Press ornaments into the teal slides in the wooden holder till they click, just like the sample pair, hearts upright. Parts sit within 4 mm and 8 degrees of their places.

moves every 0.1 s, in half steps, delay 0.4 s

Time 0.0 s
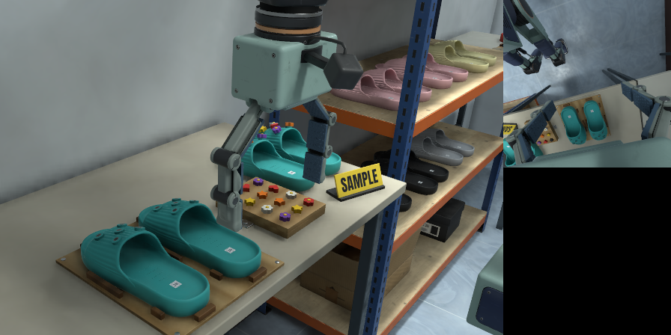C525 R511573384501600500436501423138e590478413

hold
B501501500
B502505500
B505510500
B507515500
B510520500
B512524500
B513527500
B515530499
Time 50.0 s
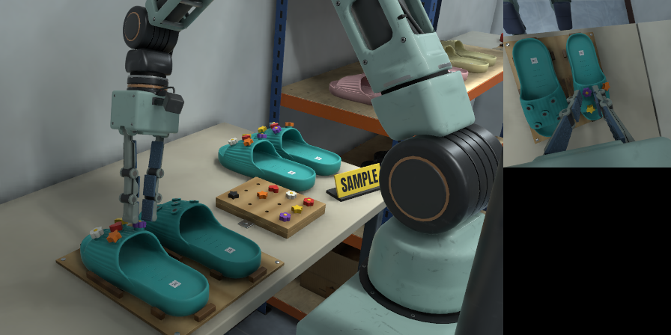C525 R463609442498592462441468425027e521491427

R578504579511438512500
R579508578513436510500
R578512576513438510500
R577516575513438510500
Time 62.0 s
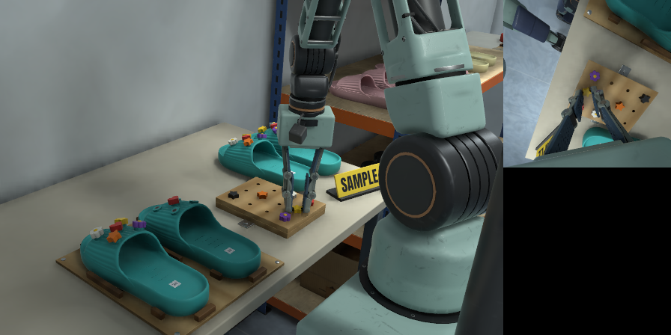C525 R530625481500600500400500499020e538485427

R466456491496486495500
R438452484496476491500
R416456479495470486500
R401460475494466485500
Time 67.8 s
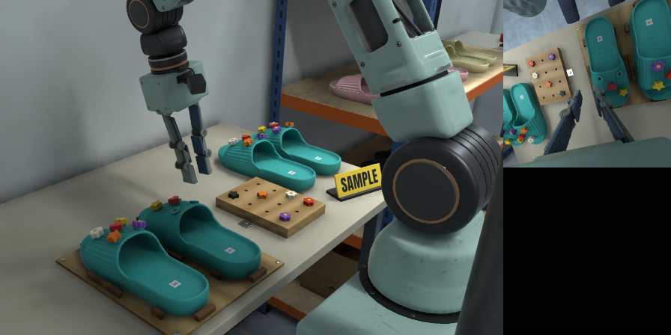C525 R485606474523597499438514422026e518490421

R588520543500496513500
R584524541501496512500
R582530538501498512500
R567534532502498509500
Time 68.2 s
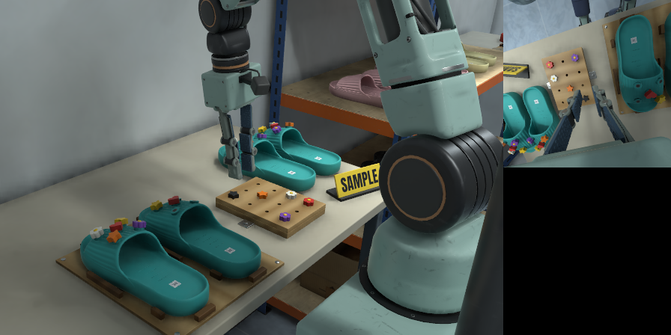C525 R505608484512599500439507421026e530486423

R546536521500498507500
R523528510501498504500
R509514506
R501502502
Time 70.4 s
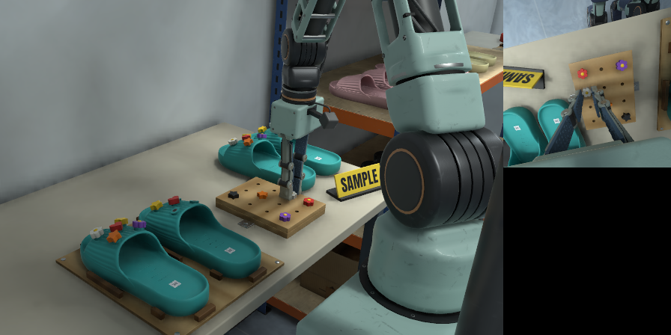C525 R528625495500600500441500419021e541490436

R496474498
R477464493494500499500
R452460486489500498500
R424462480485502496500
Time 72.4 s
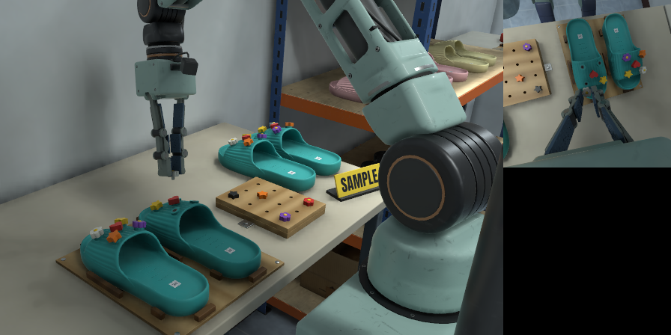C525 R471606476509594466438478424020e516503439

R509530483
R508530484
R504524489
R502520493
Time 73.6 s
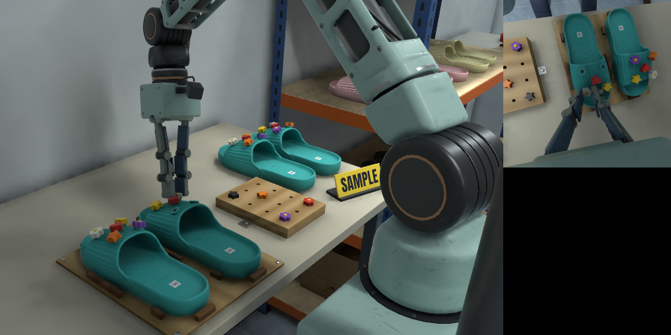C525 R473615472508594466439478424021e516503439

R500498500
R500494503
hold
hold
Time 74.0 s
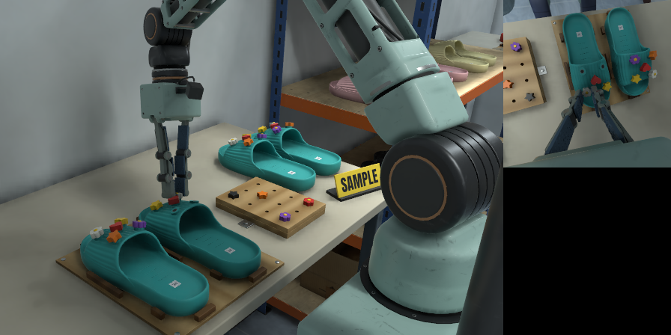C525 R473615472508594466438478425021e516503439

hold
hold
hold
R500502500
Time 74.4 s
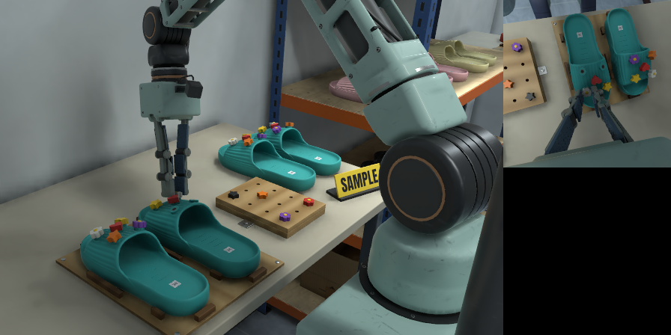C525 R473614472508594466438478425021e516503439

R500504497
hold
R500500500
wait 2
R500500500500500500510
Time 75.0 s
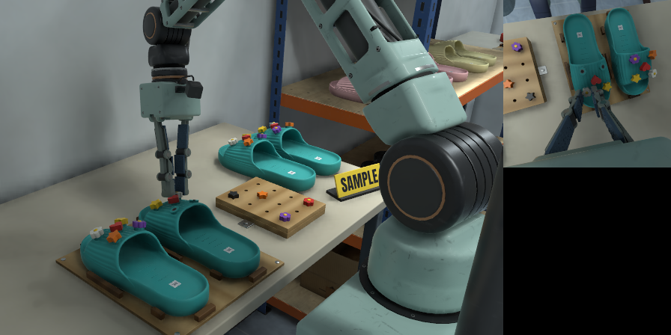C525 R473615472508594466438478425021e516503439

R500500500500500500506
hold
hold
R500498500
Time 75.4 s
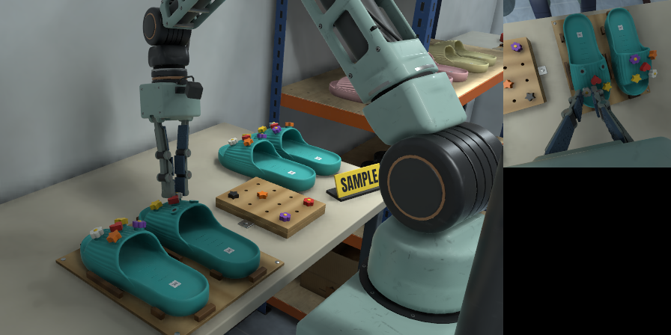C525 R473615472508594466438478425021e516503439

R498488504
R502476509
R523470510504508499500
R546472511512516499500
R572484506516522501500
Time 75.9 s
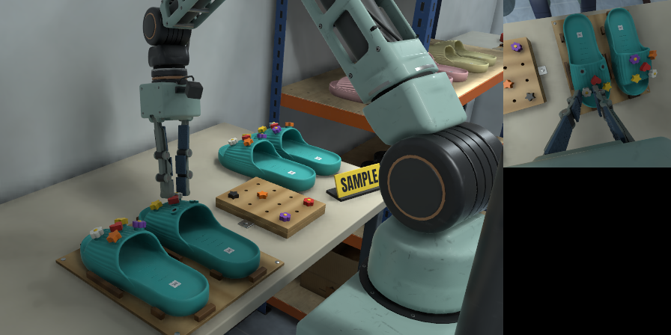C525 R473615472508594466438478425027e516503439

R588500501517526499500
R599510498519530498500
R596514495519528498500
R594518494519526498500
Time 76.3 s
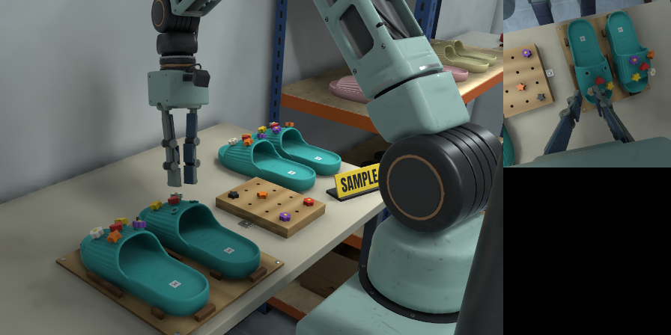C525 R478609475507595469433481428027e520498436

R594522494519528498500
R588522493516526498500
R584524494516524498500
R566526495513520498500
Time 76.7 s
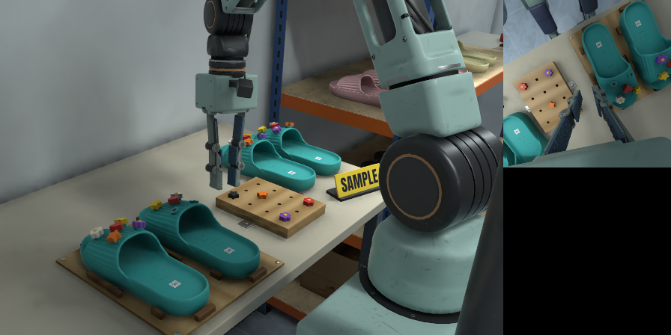C525 R498610474501598482420490441027e531487426

R546524495509516498500
R523514500504508499500
R507504500502502499500
hold
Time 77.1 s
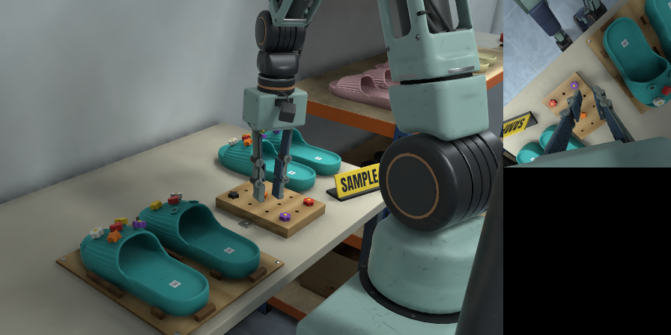C525 R517615473499600495410498458027e539482419

hold
R500514503
R500528500
R500528500
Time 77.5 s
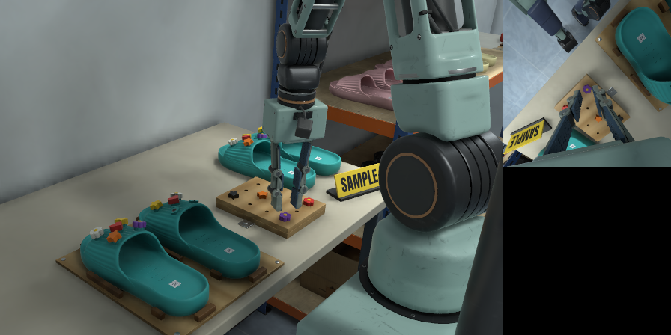C525 R524619473500600500407500464027e541481418

R500522500
R500512500
hold
hold
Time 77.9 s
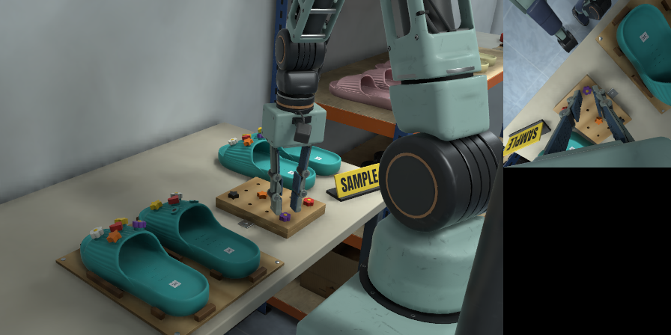C525 R524622473500600500407500464027e540482420

R500500500500500500473
hold
hold
hold
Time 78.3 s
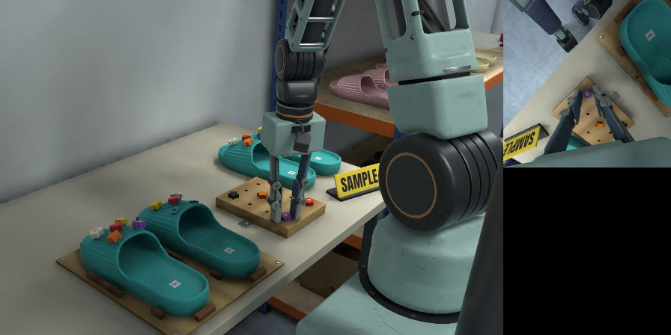C525 R524625472500600500407500464027e538483423

hold
hold
R500498500
R500486500
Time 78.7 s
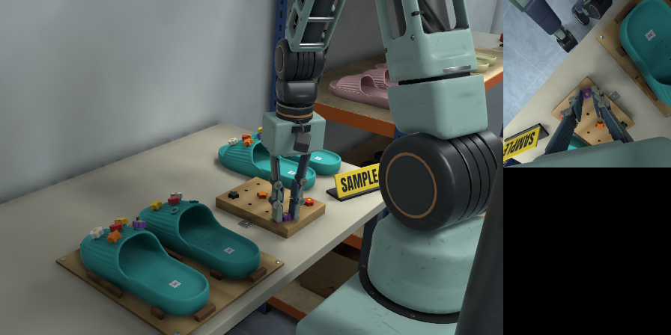C525 R524625473500600500407500464021e538483423

R497472500
R486456495501494494500
R470448490500488490500
R448448482500484487500
R429450476501482484500
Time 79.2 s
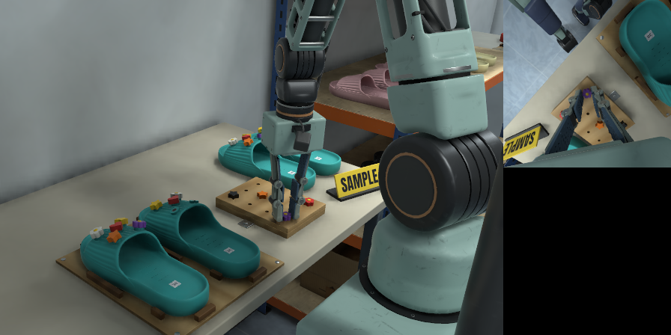C525 R524623472500600500407500464021e539483422

R420456470499482483500
R418464472498482484500
R415468471498480484500
R414472470501480484500
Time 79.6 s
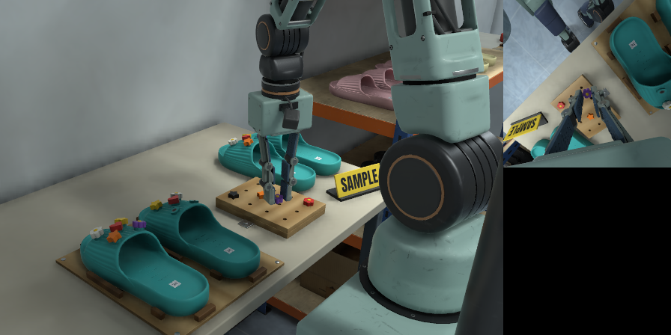C525 R517613470506600501410506457021e539480414

R413476471501480484500
R411480469499480486500
R411486469499482486500
R414492470499482486500
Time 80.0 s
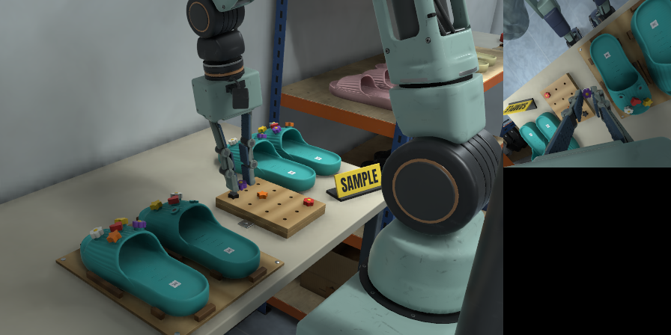C525 R500604464519598502419517444021e532481410

R428510474499482486500
R448524482502486489500
R473522491501492494500
R493512498
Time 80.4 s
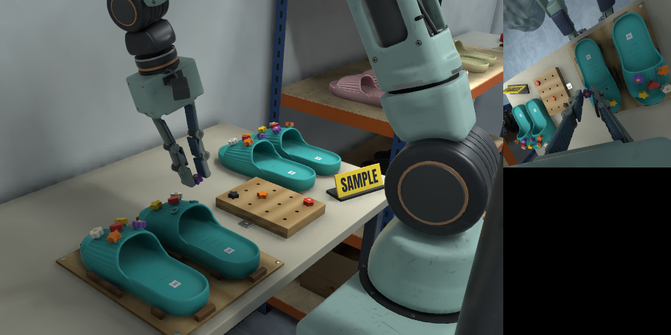C525 R480599457530595506430526433021e520485410

hold
hold
hold
R511518502
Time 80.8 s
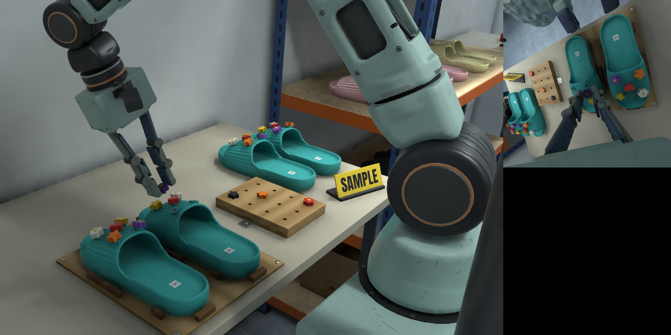C525 R468603453538592510440532427021e509492411

R518532501
R517532502
R512524503
R508520501
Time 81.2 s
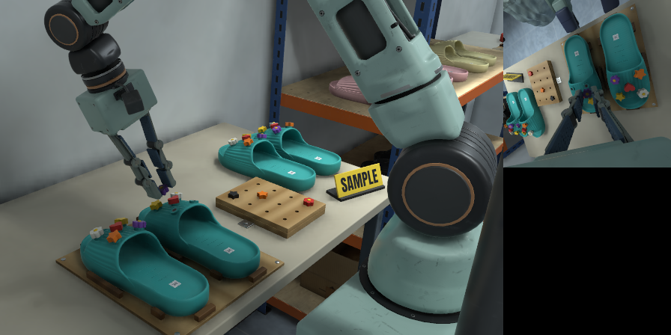C525 R469603453537592510440532427021e509492411

R508518501
R510522503
R511528504
R511528504
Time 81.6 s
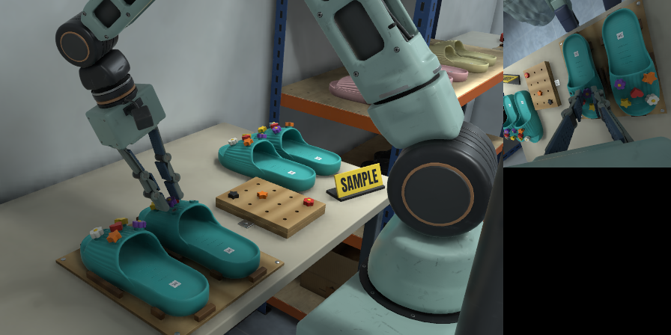C525 R472609454537592510440532427021e508492412

hold
hold
hold
R503508500
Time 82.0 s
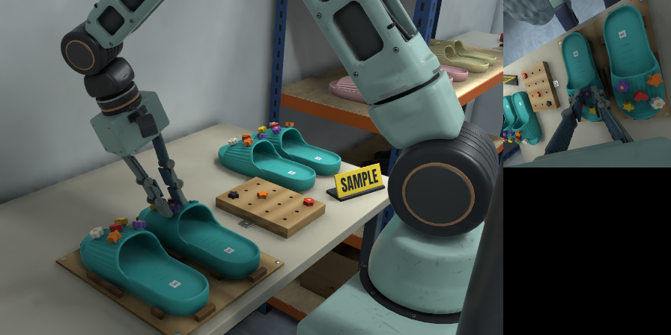C525 R473612454536593510440532427021e508493412

R497494500
R497492500
hold
hold
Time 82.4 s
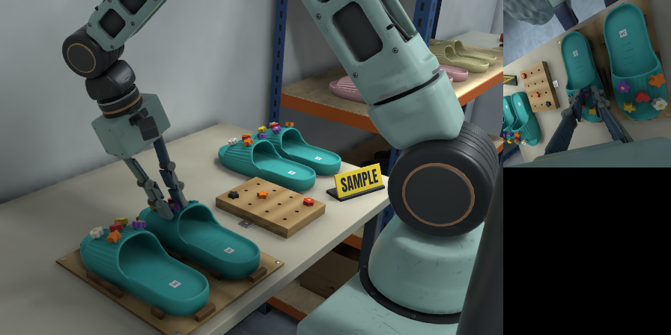C525 R473613454536593510440532427021e508493413

hold
R500500500
R503504500
hold
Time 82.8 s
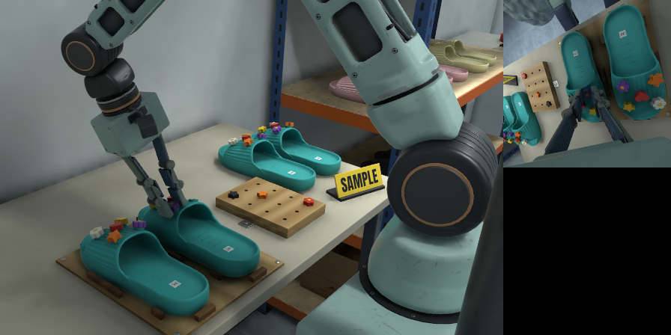C525 R473612454537593510440532427020e508493412

hold
hold
R499498498500500500510
R499498498500500500506
R500500500
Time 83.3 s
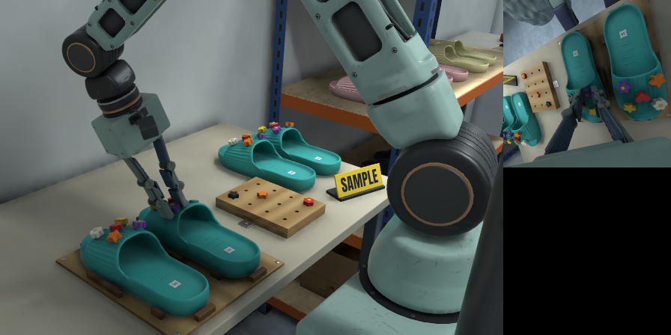C525 R473613454537593510440532427020e508493413

hold
R497494500
R493482498
R496468505498498501500
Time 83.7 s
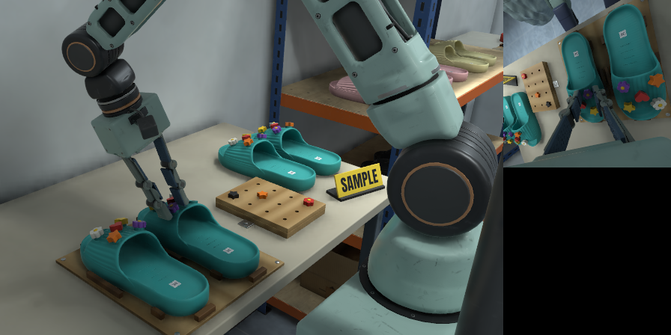C525 R473612454537593510440531427026e508493412

R509458518496492505500
R532462539496486511500
R555476556492482513500
R568490566491482514500
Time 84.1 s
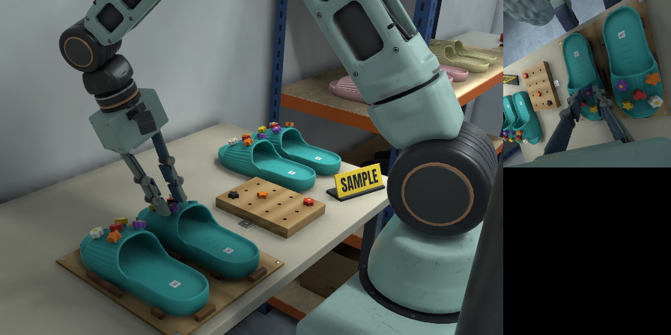C525 R472610454537593510440531426026e508493412

R573500570494480515500
R574508567494480515500
R575514566494480515500
R572520566492480513500
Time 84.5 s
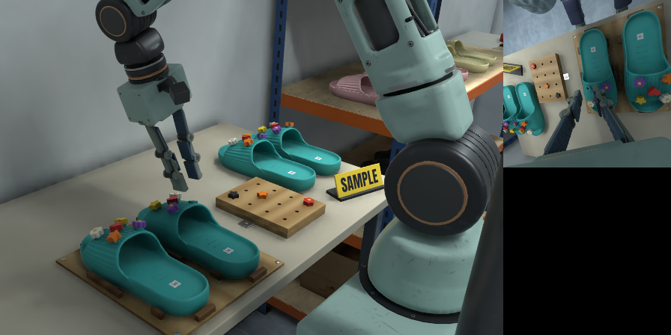C525 R481603463528596509446523419026e518487413

R572524566492480513500
R570532562494480515500
R565540556494482515500
R550546542494484512500
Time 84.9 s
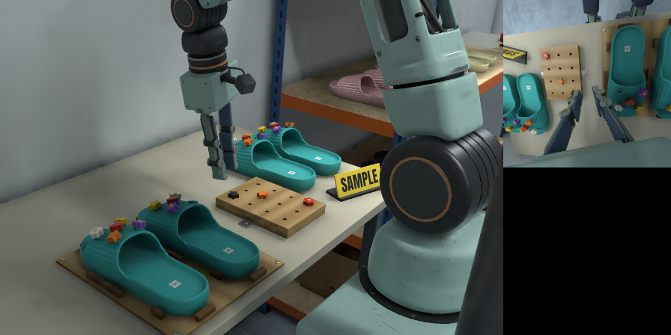C525 R497605478515599506457512411026e530484418

R528546527497486510500
R514534512499490506500
hold
R500502500
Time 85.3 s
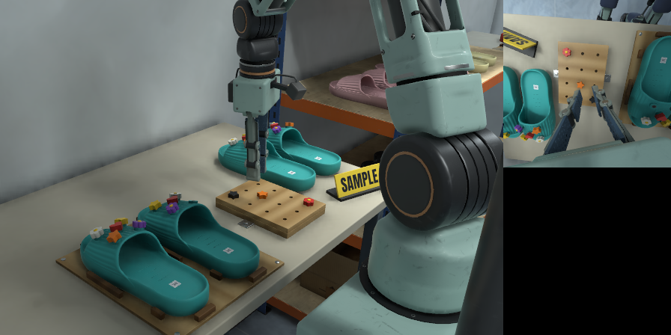C525 R511613491504600501469502405026e537486427

R500500500
hold
hold
R500512500
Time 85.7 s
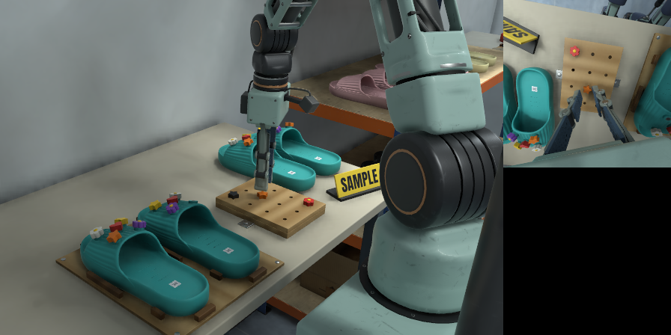C525 R514619493500600500474500403026e539489434

R498526501
R498530501
R500522500
R502512499
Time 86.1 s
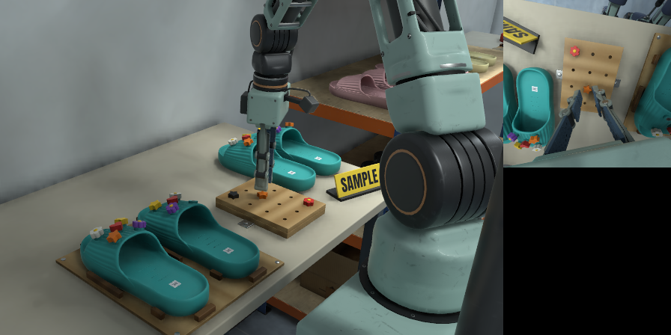C525 R514619494500600500474500403026e539488434

hold
hold
hold
R498498501500500500474
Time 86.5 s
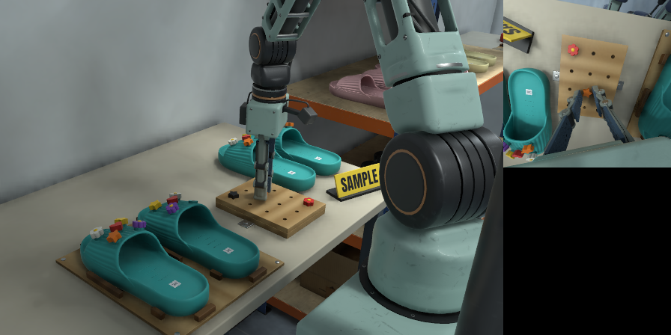C525 R514624493500600500474500403026e538491437

hold
R500500500
hold
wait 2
R500494500
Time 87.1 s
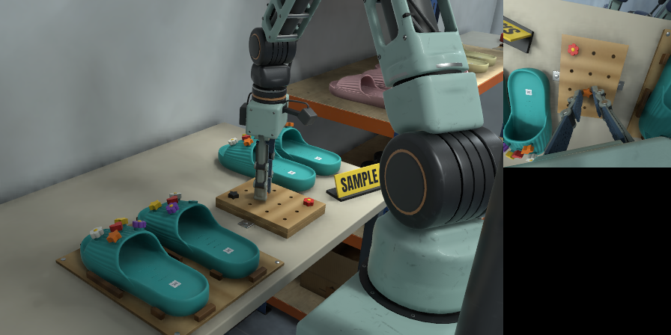C525 R514624494500600500474500403021e538491437

R500480500
R491466494496504498500
R478458484489510498500
R461456472483516498500
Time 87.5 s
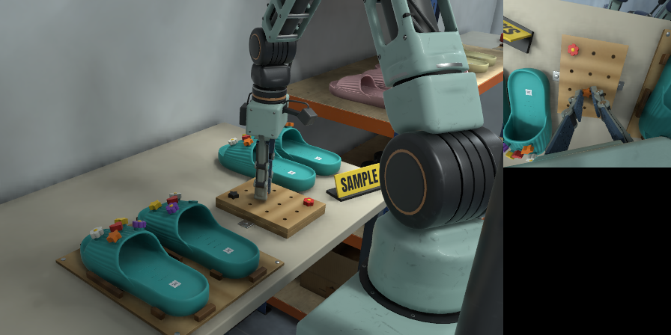C525 R514624494500600500474500403020e538491437

R445454461479522499500
R436456456476524498500
R431460452475524497500
R431464449475522497500
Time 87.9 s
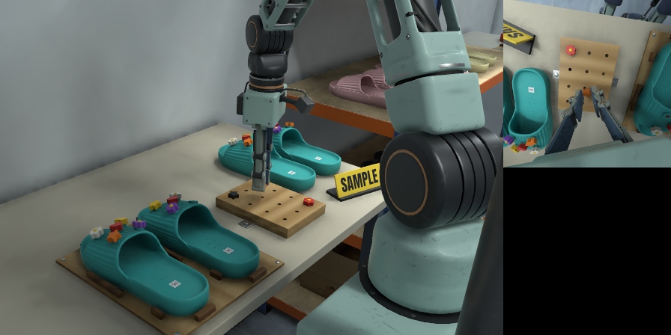C525 R512618492501600497471497404020e538489434

R430466448476524498500
R435474451479522499500
R443486455479520499500
R459496466484514499500
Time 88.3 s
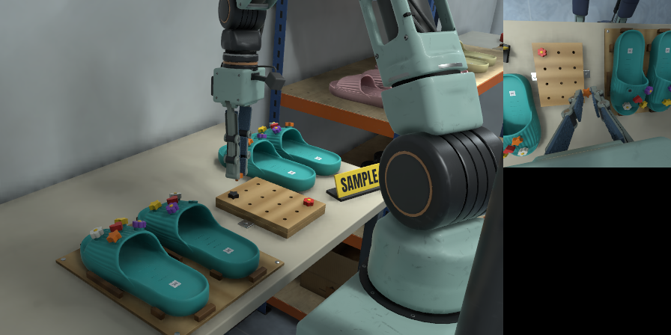C525 R499608483501598480455483412020e534490433

R479504483493506500500
R496504495
hold
hold
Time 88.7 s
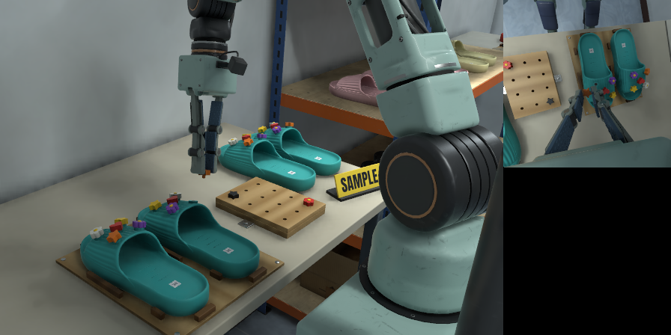C525 R485603472499594465440471425020e529492434

R500500500
hold
R499510496
R499526486501498502500
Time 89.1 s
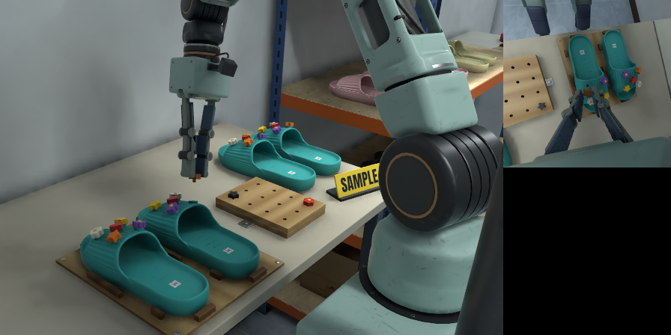C525 R482603470498592462438469428020e528493435

R500534480
R499528486500498500500
R500524490
R500518493
R498520491
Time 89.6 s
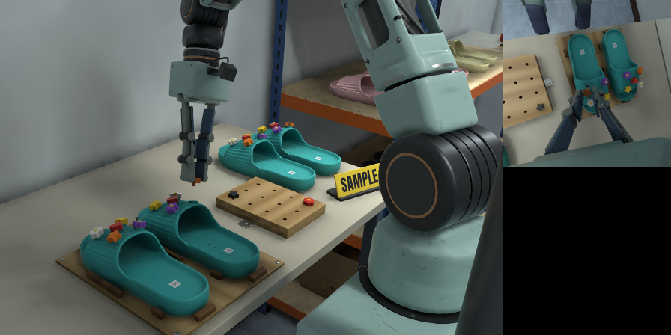C525 R482606468498592462439468427020e528493435

R499530488
R499530488
R499532488
hold
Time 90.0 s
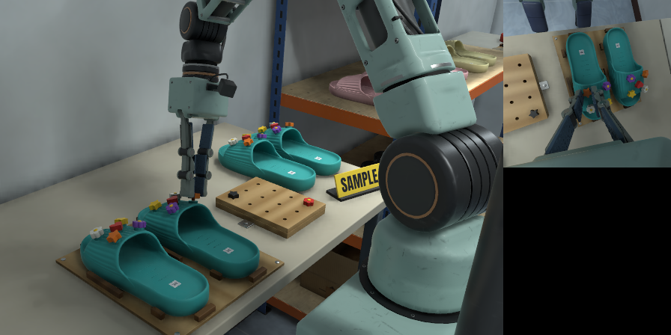C525 R482611466498592462440468427020e527494436

hold
hold
R500508497
R500492503
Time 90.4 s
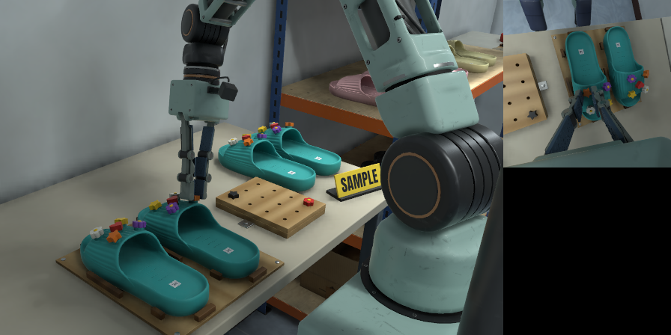C525 R482612465497593462440468427020e527494436

R501488504
hold
hold
hold
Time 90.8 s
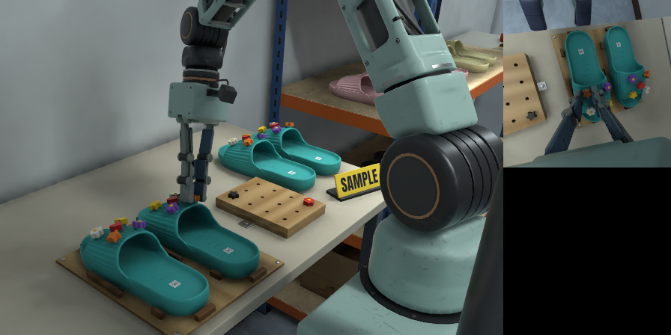C525 R482613465497592462440468427020e526494436

hold
R500498500
R501496502
hold
